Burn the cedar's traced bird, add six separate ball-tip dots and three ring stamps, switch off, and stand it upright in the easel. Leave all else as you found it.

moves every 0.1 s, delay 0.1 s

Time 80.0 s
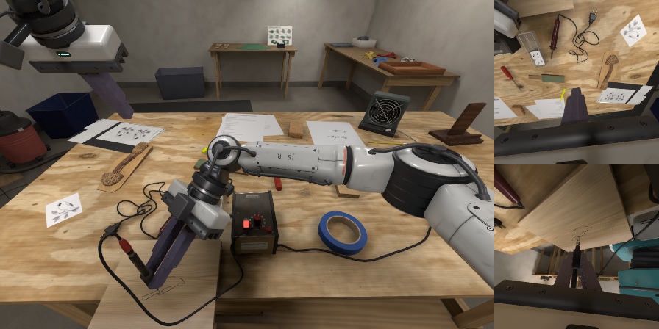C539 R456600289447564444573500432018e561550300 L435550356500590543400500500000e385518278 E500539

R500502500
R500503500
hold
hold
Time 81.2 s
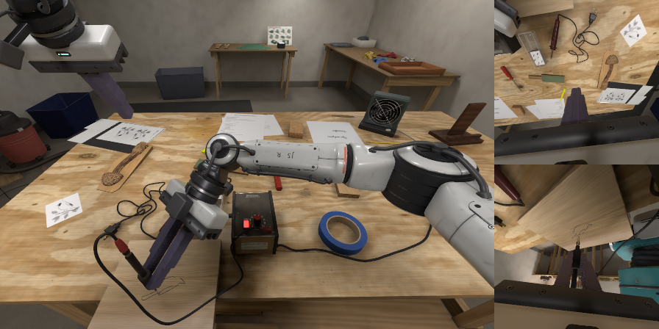C539 R455599288448564444573500432018e561549301 L435550356500590543400500500000e385518278 E500539

hold
R500499499
hold
hold
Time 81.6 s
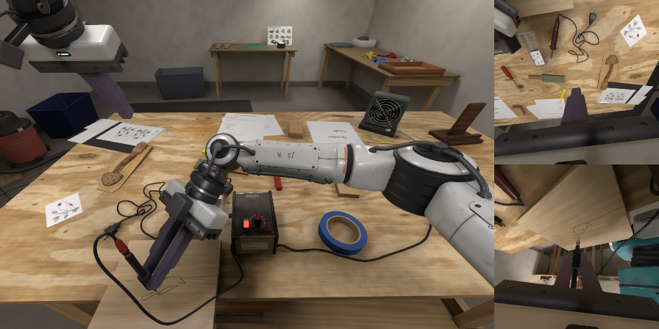C539 R455599288447564444573500432018e561549301 L435550356500590543400500500000e385518278 E500539

hold
hold
hold
hold
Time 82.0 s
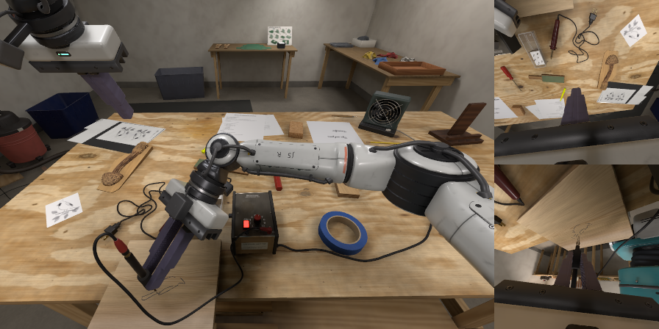C539 R455599288447564444573500432018e561549301 L435550356500590543400500500000e385518278 E500539

hold
hold
hold
hold
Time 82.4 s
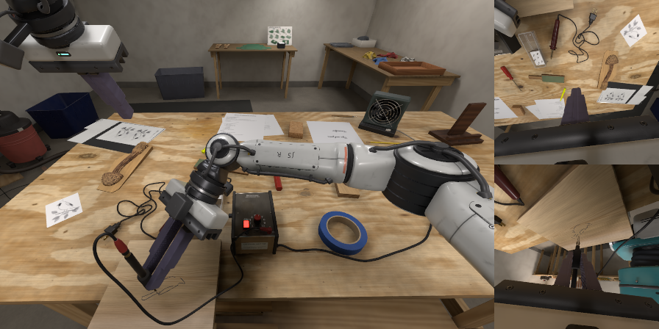C539 R455599288447564444573500432018e561549301 L435550356500590543400500500000e385518278 E500539

hold
hold
hold
hold
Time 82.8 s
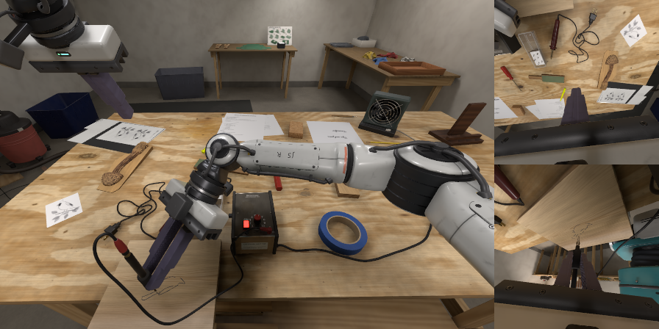C539 R455599288447564444573500432018e561549301 L435550356500590543400500500000e385518278 E500539

hold
hold
hold
hold
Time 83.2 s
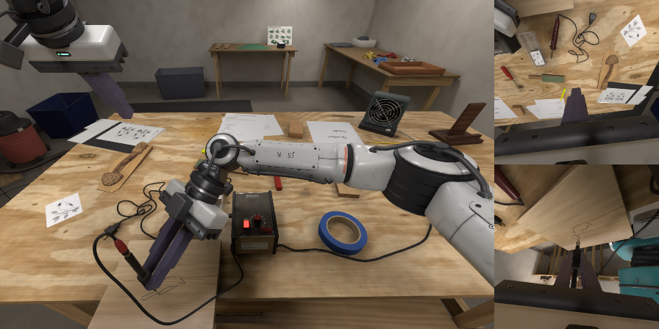C539 R455599288448564444573500432018e561549301 L435550356500590543400500500000e385518278 E500539

hold
hold
hold
hold
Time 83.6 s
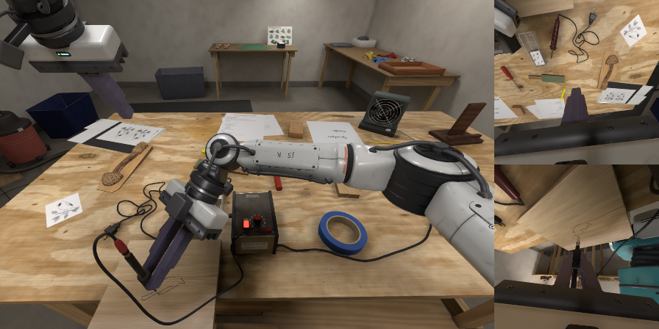C539 R455599288448564444573500432018e561549301 L435550356500590543400500500000e385518278 E500539

hold
hold
R500503500
R500506500
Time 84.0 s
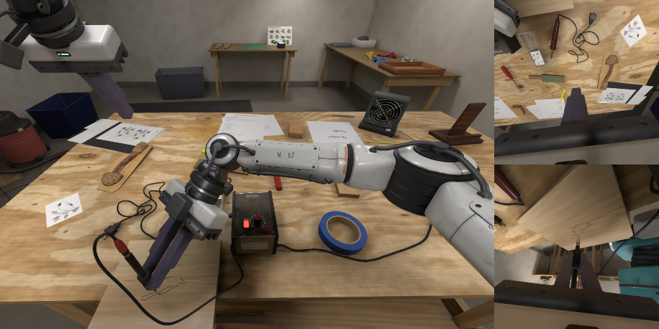C539 R455599288448564444573500432018e561549301 L435550356500590543400500500000e385518278 E500539

hold
hold
R497501500
R495501500
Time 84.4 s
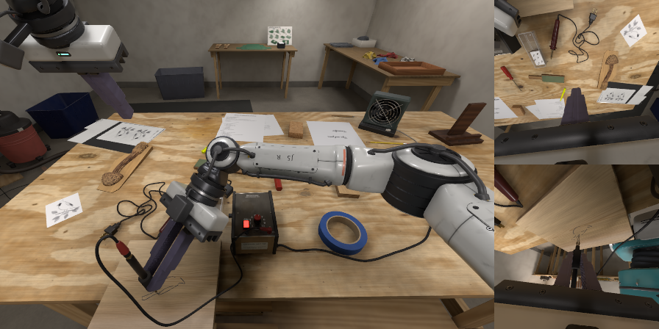C539 R455600288447564444573500432018e560550301 L435550356500590543400500500000e385518278 E500539

R495501499
R495501498
R496501498
R496501498
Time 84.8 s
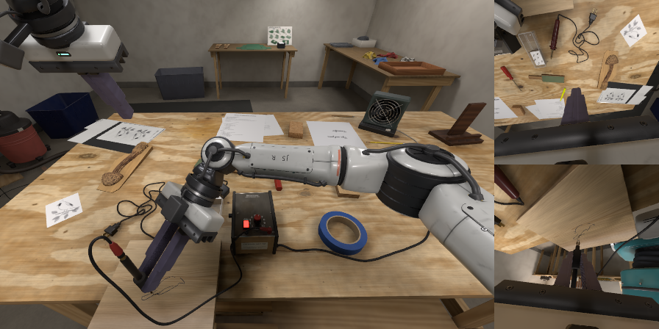C539 R453600287448564444573500432018e559550301 L435550356500590543400500500000e385518278 E500539

R496501498
R497501498
R497501498
R496501497
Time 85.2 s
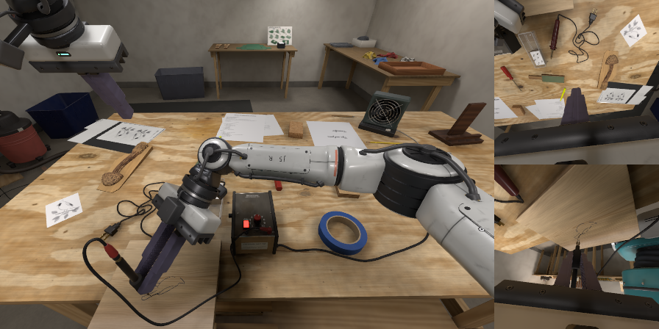C539 R451600287447564444573500432018e558550301 L435550356500590543400500500000e385518278 E500539

R496501497
R496501497
R496501498
R496501498
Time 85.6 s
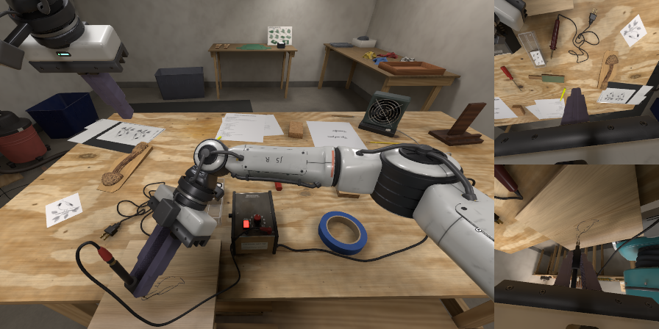C539 R450600286448564444573500432018e556550300 L435550356500590543400500500000e385518278 E500539

R496501499
R496501499
R496501500
R496501501
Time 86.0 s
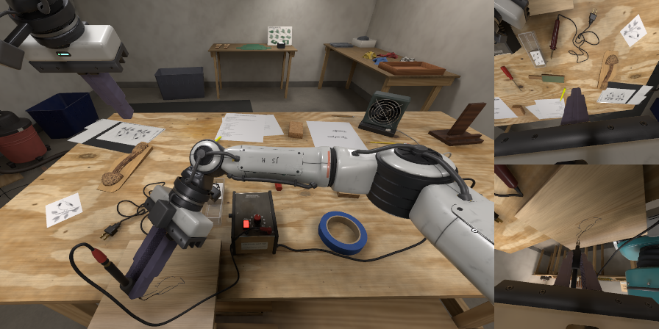C539 R448600285448564444573500432018e555550300 L435550356500590543400500500000e385518278 E500539

R497501503
R498501504
R499501505
R499501505
